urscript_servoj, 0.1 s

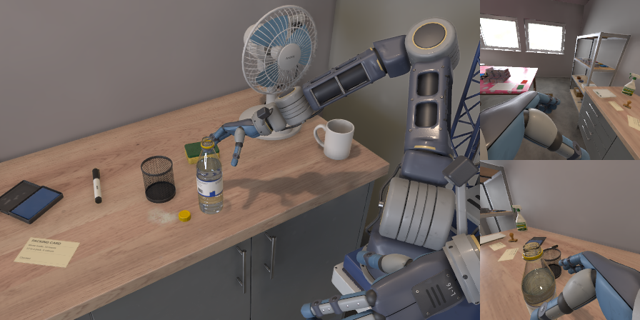R joints -39 -54 -107 125 39 3 -44, 403 -561 150, 72 26 -64, 34 -94 0, 81, tips 13 -9 103, 18 86 105, 3 88 105, -11 89 102. L joints -41 -31 -27 131 8 20 42, 541 32 402, 24 -76 -61, -95 -32 3, 81, tips 13 10 103, 18 -89 104, 3 -89 105, -11 -90 102. Torso joints 584. Camera 779 252 798, -38 -71 -60, -88 47 -1
servoj([-0.6867, -0.9511, -1.8609, 2.1807, 0.6833, 0.0528, -0.7649]) # right
rq_move(0) # right
set_thumb([0.013, -0.009, 0.103]) # right
set_index([0.018, 0.086, 0.105]) # right
set_middle([0.003, 0.088, 0.105]) # right
set_ring([-0.011, 0.089, 0.102]) # right
servoj([-0.7081, -0.5483, -0.4626, 2.2815, 0.1336, 0.3479, 0.7317]) # left
rq_move(0) # left
set_thumb([0.013, 0.010, 0.103]) # left
set_index([0.018, -0.089, 0.104]) # left
set_middle([0.003, -0.089, 0.105]) # left
set_ring([-0.011, -0.090, 0.102]) # left
set_torso([0.584])

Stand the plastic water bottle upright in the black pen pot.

servoj([-0.7309, -1.0091, -1.8446, 2.2039, 0.6746, -0.0427, -0.7691]) # right
rq_move(10) # right
set_thumb([0.013, -0.006, 0.105]) # right
set_index([0.018, 0.085, 0.105]) # right
set_middle([0.003, 0.085, 0.105]) # right
set_ring([-0.011, 0.084, 0.102]) # right
